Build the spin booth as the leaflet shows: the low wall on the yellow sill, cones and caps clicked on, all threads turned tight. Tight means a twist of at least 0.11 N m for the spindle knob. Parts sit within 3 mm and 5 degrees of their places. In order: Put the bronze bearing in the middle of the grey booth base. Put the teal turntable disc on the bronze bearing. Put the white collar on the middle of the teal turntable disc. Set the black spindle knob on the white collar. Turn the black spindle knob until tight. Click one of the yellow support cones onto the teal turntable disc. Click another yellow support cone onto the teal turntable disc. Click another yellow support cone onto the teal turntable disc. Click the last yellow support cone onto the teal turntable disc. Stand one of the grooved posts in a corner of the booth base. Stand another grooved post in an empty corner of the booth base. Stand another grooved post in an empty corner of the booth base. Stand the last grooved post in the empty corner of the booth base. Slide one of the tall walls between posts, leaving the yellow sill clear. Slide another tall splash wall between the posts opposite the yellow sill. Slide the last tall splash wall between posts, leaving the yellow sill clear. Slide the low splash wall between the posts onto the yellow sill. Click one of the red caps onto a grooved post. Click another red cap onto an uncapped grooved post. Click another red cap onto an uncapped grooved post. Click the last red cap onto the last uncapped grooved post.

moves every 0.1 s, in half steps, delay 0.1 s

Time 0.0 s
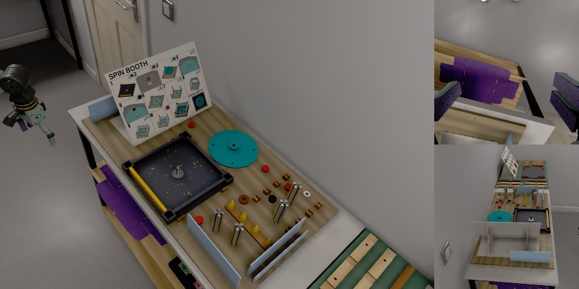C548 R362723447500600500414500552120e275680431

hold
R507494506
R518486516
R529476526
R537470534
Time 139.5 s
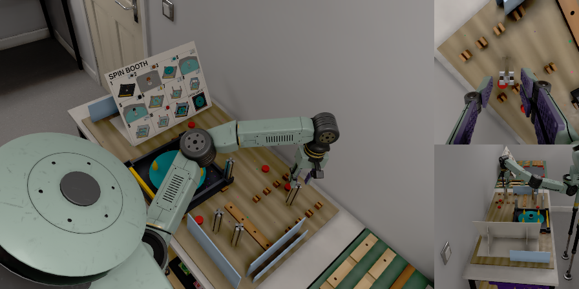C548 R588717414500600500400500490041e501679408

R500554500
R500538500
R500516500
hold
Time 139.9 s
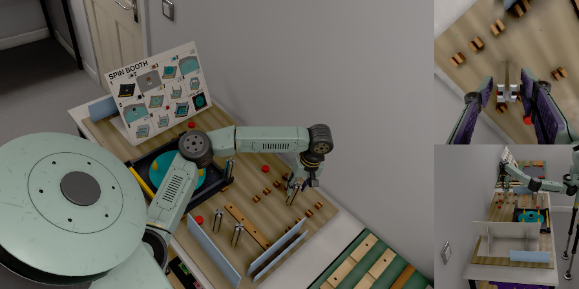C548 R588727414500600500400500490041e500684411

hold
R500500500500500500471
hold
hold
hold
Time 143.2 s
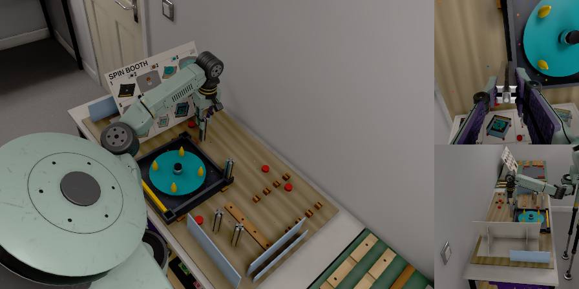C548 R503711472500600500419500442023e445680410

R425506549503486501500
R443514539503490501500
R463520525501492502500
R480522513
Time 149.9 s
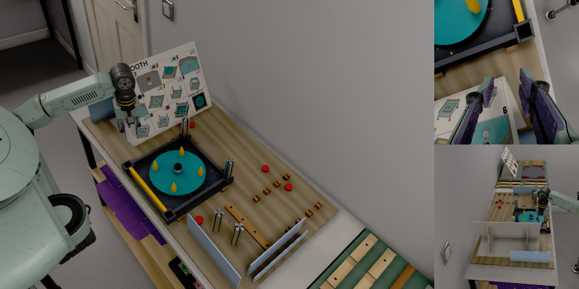C548 R436722460501600500407501464038e363687417

B479541501
B480538501
B481535501
B482533501
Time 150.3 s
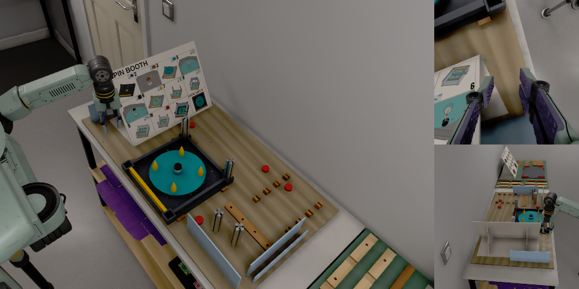C548 R418722468501600500407501463038e344687424

B484529501
B487525501
B490520501
B492516500
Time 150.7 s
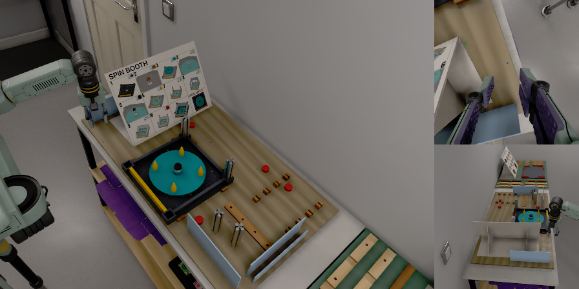C548 R404722472501600500407501463038e330687429

B494512500
B496507500
hold
hold
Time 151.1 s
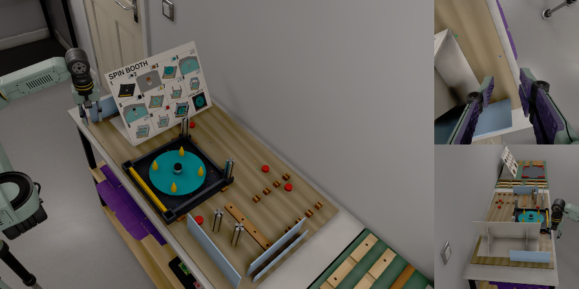C548 R400722474501600500407501463038e324687431

R506496484500498500503e498482490
R514492467500496500500e498472486
R534484448500494500500
R556478438500494500500
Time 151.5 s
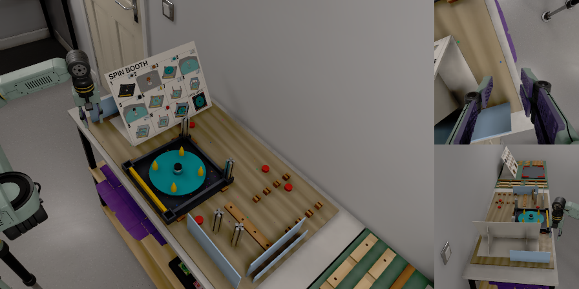C548 R402720469501600500408501461041e324683430

R567474430500492500500
R572472426500492500500e540472517
R575476427497492499500e548478524
R579480427497490499500e559496539
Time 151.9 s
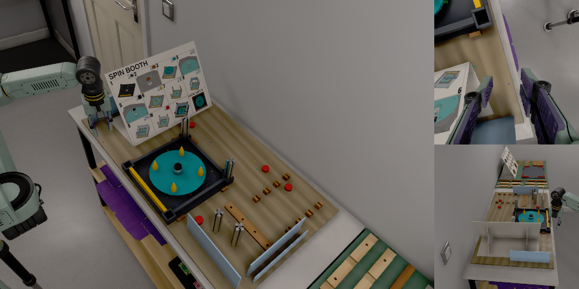C548 R417715454500600501410501456041e330677431

R581486431500490500500e565492539
R584490432500492500500e571474525
R587492435499492498500e576466519
R590494436499490498500e588488531
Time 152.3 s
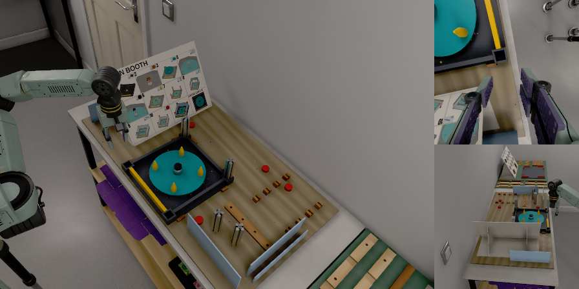C548 R434712439500600501413500450041e344673438

R591498439499490498500e596498534
R592500441499492498500e602508531
R591500439499492498500e606504523
R589500440499490498500e609510519
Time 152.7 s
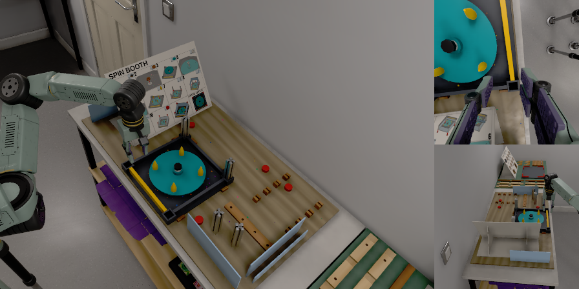C548 R453711426500600501417500444041e365671444

R591500439499490498500e611502507
R593502439499492498500e607494494
R591500439499492498500e608506491
R589498440499490498500e607508485
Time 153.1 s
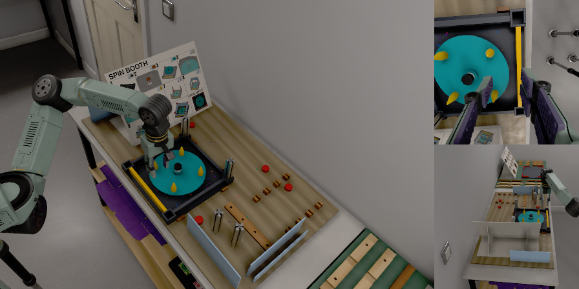C548 R473712412500600500421500439041e388671445

R589500440500490500500
R589500440502492499500
R591498439501492497500e599506462
R590500442500492496500e599522462
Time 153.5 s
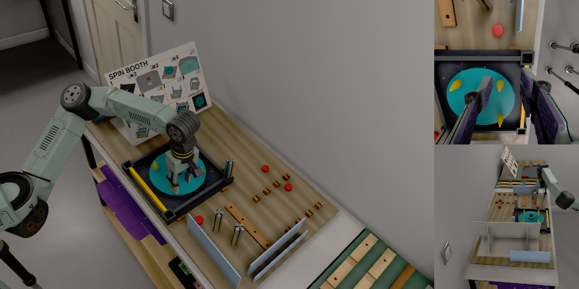C548 R492711399499600501426499433041e411671439

R590502442499492498500e592514452
R587500444499492498500e584502443
R579500447501492497500
R568500456501492497500
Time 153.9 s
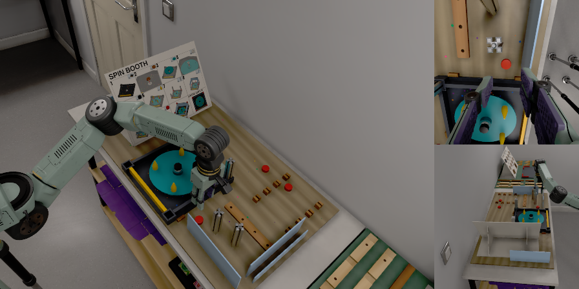C548 R511711386499600500430499429041e432673428

R549500472
R533498481
R516500493501498497500
hold
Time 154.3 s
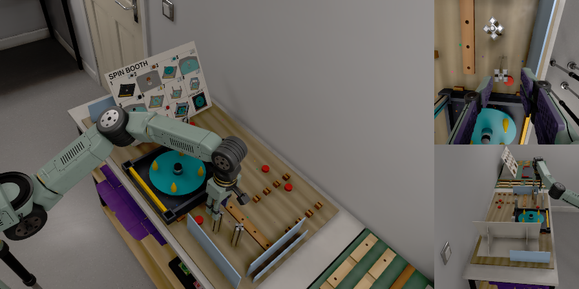C548 R520711380499600500432499427041e442674419

R499500503499500498500
hold
R501502502
R503518507500502500500
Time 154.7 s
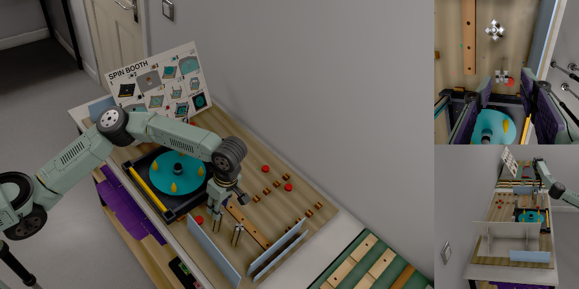C548 R520711380500600500433500426041e442674419

R502538514
R502556514500502500500
R501564508
R501554502
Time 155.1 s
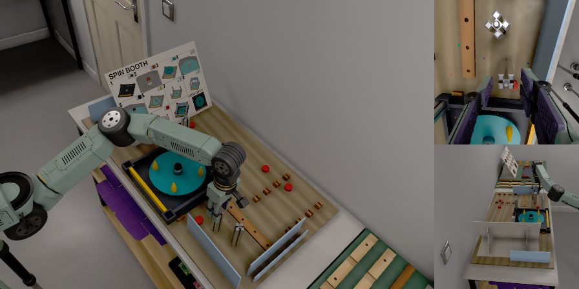C548 R521721382500600500431500427041e442677421

R500536500
R500518500
hold
hold
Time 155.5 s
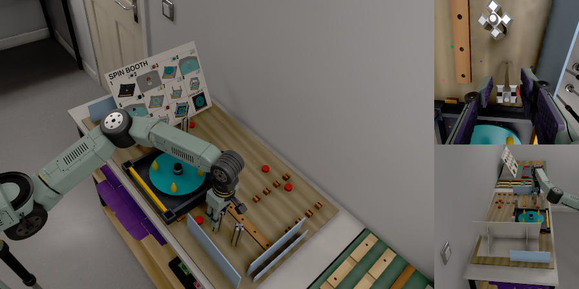C548 R521727382500600500432500427041e442681424

R500500500500500500471
hold
hold
hold
hold
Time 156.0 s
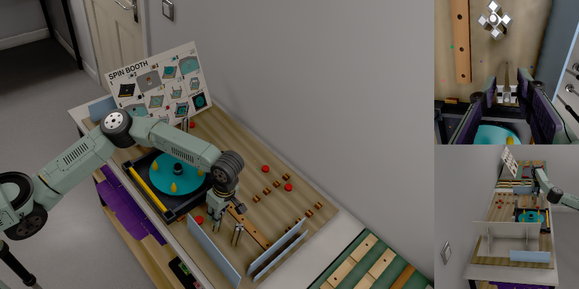C548 R521727382500600500432500427026e442681424

hold
hold
hold
R500486500
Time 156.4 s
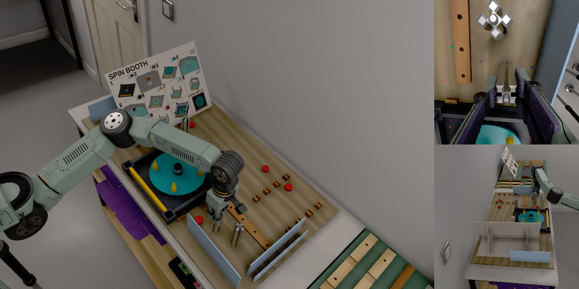C548 R521727382500600500432500427023e442681424

R500470500
R495448502
R486434508
R470430520500502500500
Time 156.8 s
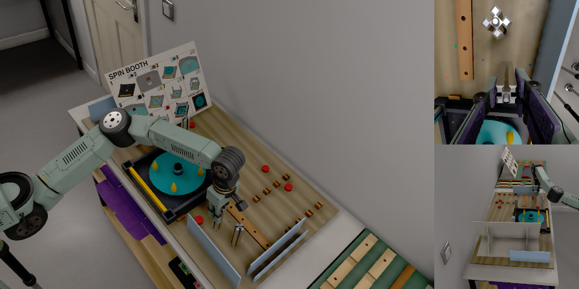C548 R521722382500600500431500427023e441678422

R451438533
R433452545500502500500
R421466553500502500500
R412478559
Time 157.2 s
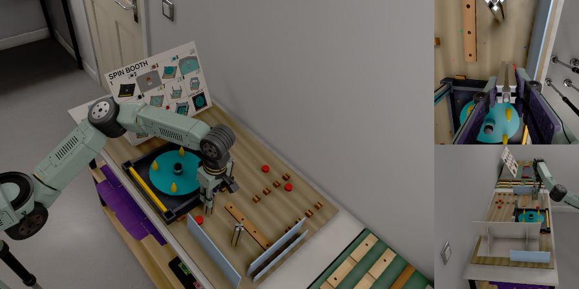C548 R511709389501600500431501428023e432672427

R412488559499502503500
R412494557499504503500
R411494560
R411492560501502502500
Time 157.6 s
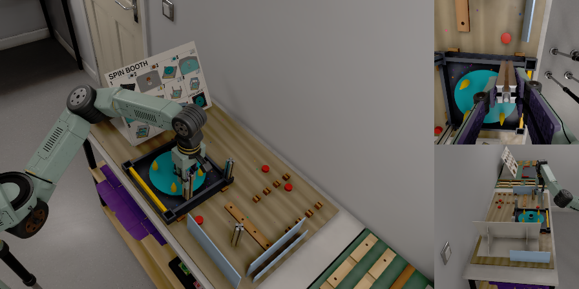C548 R492705402501600500429501430023e414671438

R411492560
R414492558499504503500
R412492559
R411492560
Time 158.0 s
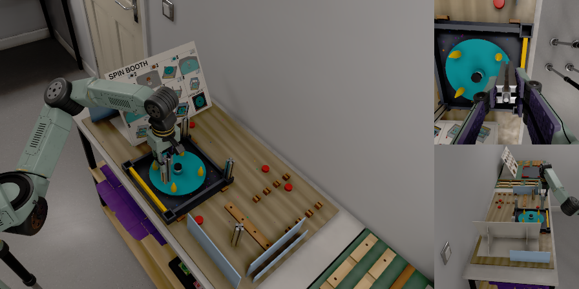C548 R474704414501600500428501431023e394674446

R411492560500502500500e405510508
R414496558500504500500e400500497
R414500558e402504491
R418512556501502502500e402500482
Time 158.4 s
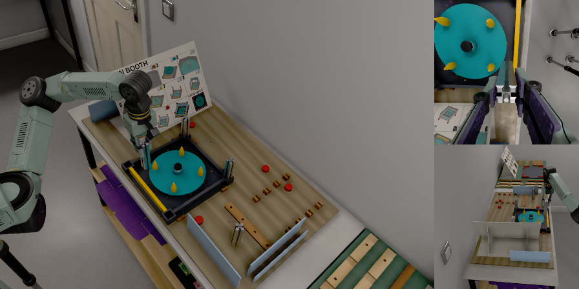C548 R455702427502600500426502432023e373676448

R429528547e417510485
R446544535501502502500e436524494
R467552524e453518493
R482548514e466498487
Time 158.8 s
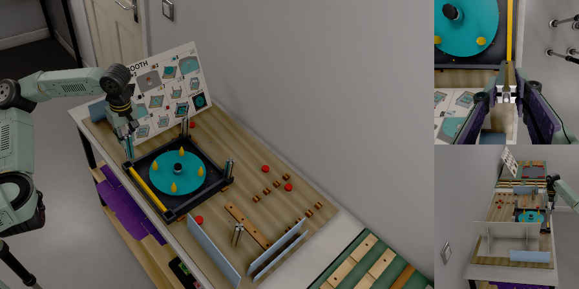C548 R440708437501600501425502433023e355679445

R494532505e481496491
R497516499e492500497
Re497502499
hold
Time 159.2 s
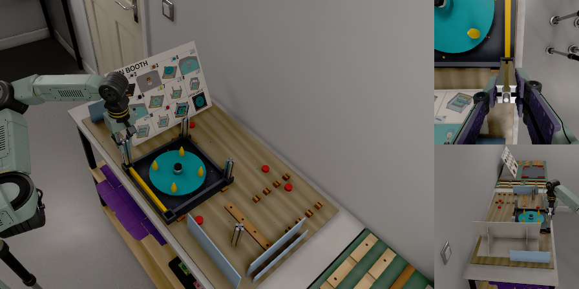C548 R438715439501600501425501434023e350679444

hold
R500508500
R498518501
R498520501
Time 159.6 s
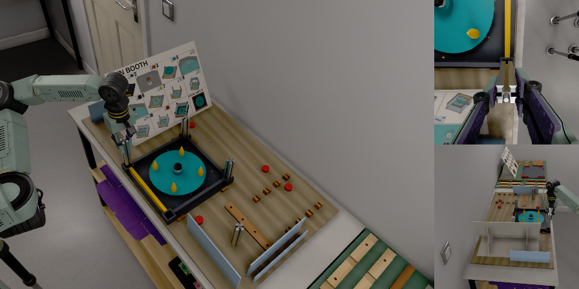C548 R437716439501600501425501434023e350680444

R500516500
R500514500
R500514500
R500518500
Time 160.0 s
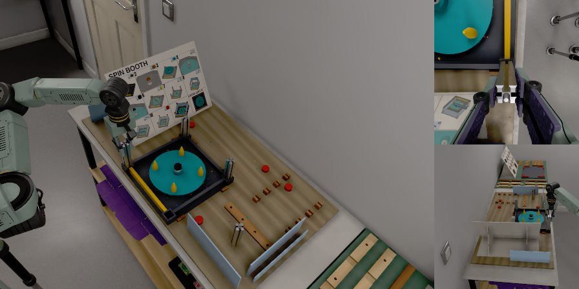C548 R437720439501600501425501434023e350682444

R500520500
R500518500
R500516500
hold
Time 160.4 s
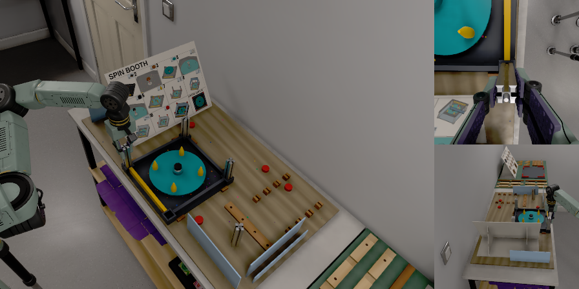C548 R437724439501600501425501434023e349684445

hold
hold
R500500500500502500514
hold
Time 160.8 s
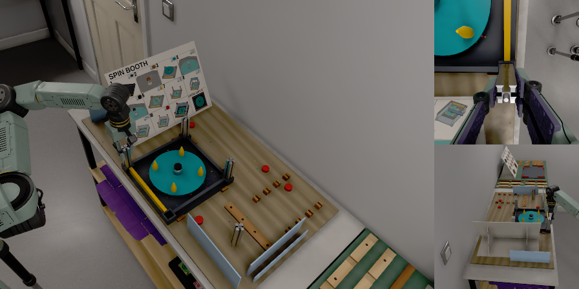C548 R437725439501600501425501434023e349684445

hold
hold
hold
hold
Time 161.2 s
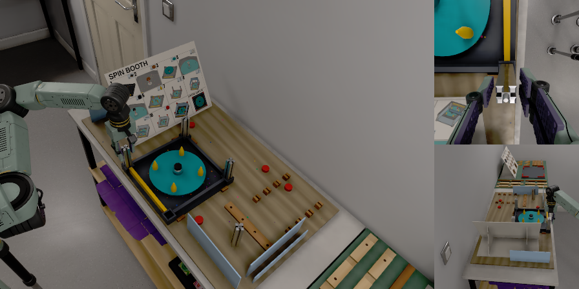C548 R437725439501600501425501434038e349684445

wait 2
R500480500
R500458500
R500442500
R504436498500500500503
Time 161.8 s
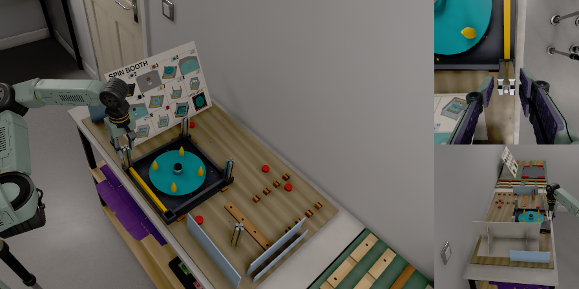C548 R437719439501600501425501434038e349682445

R512442492500502500500
R527454481498504501500
R553470466498510501500
R576484449500514500500
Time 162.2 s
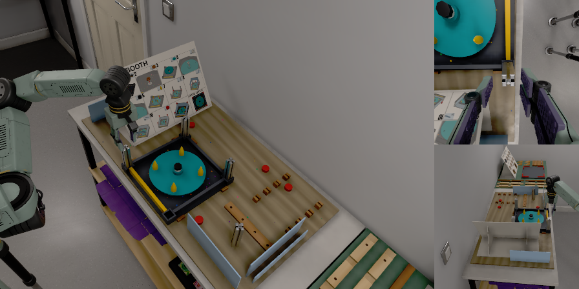C548 R441708436501600500423501436041e354676444

R588494441500516500500
R590498438500516500500e592470500
R590500438500516500500
R592500437501516497500e606498501
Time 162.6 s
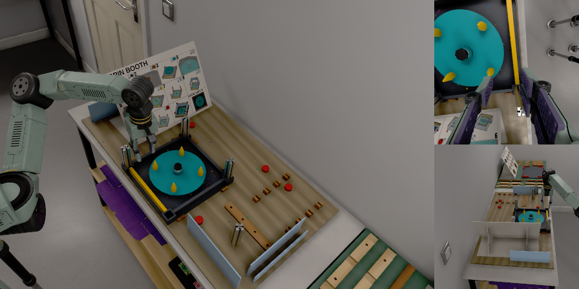C548 R460706423500600500416500446041e373670445

R592502437499518498500e614518504
R594502436499518498500e615512492
R591500439500516500500
R593500434502516499500
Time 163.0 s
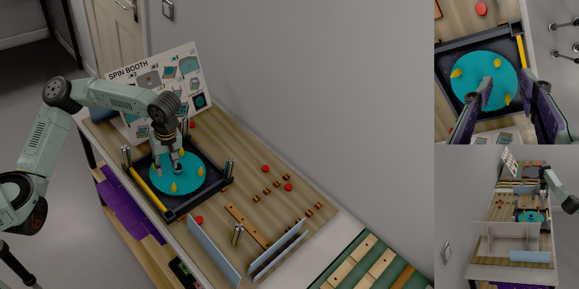C548 R480706410500600500410500457041e396671444

R592500437501518497500
R593500439499518498500
R593500439499516498500
R592502437501516497500
